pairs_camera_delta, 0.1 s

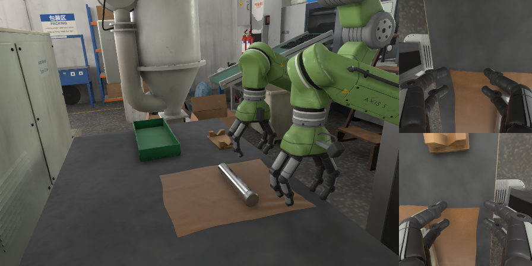R 151 46 811, 0 94 35, 97 -9 23, 62, tips 18 -39 147, 18 39 146, -18 39 146, -18 -39 146. L 215 125 579, 2 96 29, -97 9 -23, 62, tips 18 39 147, 18 -39 146, -18 -39 146, -18 39 146. Base. Camera 358, -5 -94 -33

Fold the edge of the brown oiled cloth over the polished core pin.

R: position x=+1 y=+15 z=+6 rotation rx=+0.0 ry=+0.0 rz=+0.1 grip=+1 thumb thumb_x=+0 thumb_y=+0 thumb_z=+0 index index_x=+0 index_y=+0 index_z=+0 middle middle_x=+0 middle_y=+0 middle_z=+0 ring ring_x=+0 ring_y=+0 ring_z=+0 | L: position x=+0 y=+15 z=+5 rotation rx=+0.0 ry=-0.1 rz=+0.1 grip=+1 thumb thumb_x=+0 thumb_y=+0 thumb_z=+0 index index_x=+0 index_y=+0 index_z=+0 middle middle_x=+0 middle_y=+0 middle_z=+0 ring ring_x=+0 ring_y=+0 ring_z=+0 | base forward=+0 left=+0 turn_left=+0.0
